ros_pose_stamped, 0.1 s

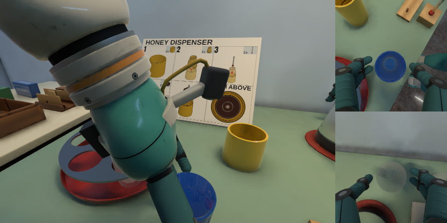R 641 -609 83, 40 -8 -92, -21 -98 -1, 81, tips 0 -50 146, 12 49 147, -12 49 147. L 315 -30 81, 5 -41 -91, -99 -14 1, 81, tips 0 49 146, 12 -49 147, -12 -49 147. Base. Head -2 24. Camera 196 -3 245, 91 -3 -41, -3 -100 0
right_pose: {position: {x: 0.6407, y: -0.6085, z: 0.0827}, orientation: {x: 0.973, y: -0.103, z: 0.205, w: 0.017}}
right_gripper: {position: 0.0813}
right_thumb: {thumb_x: 0.0000, thumb_y: -0.0496, thumb_z: 0.1456}
right_index: {index_x: 0.0115, index_y: 0.0486, index_z: 0.1466}
right_middle: {middle_x: -0.0115, middle_y: 0.0489, middle_z: 0.1467}
left_pose: {position: {x: 0.3146, y: -0.0295, z: 0.0810}, orientation: {x: 0.738, y: -0.642, z: 0.155, w: 0.140}}
left_gripper: {position: 0.0813}
left_thumb: {thumb_x: 0.0000, thumb_y: 0.0495, thumb_z: 0.1458}
left_index: {index_x: 0.0115, index_y: -0.0491, index_z: 0.1469}
left_middle: {middle_x: -0.0115, middle_y: -0.0488, middle_z: 0.1468}
base: {forward: 0.0000, left: 0.0000, turn_left: 0.000}
head: {pan: -0.034, tilt: 0.419}

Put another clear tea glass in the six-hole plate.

right_pose: {position: {x: 0.6408, y: -0.6087, z: 0.0829}, orientation: {x: 0.973, y: -0.103, z: 0.205, w: 0.018}}
right_gripper: {position: 0.0705}
right_thumb: {thumb_x: 0.0000, thumb_y: -0.0437, thumb_z: 0.1456}
right_index: {index_x: 0.0115, index_y: 0.0441, index_z: 0.1466}
right_middle: {middle_x: -0.0115, middle_y: 0.0444, middle_z: 0.1467}
left_gripper: {position: 0.0710}
left_thumb: {thumb_x: 0.0000, thumb_y: 0.0440, thumb_z: 0.1458}
left_index: {index_x: 0.0115, index_y: -0.0451, index_z: 0.1469}
left_middle: {middle_x: -0.0115, middle_y: -0.0443, middle_z: 0.1468}
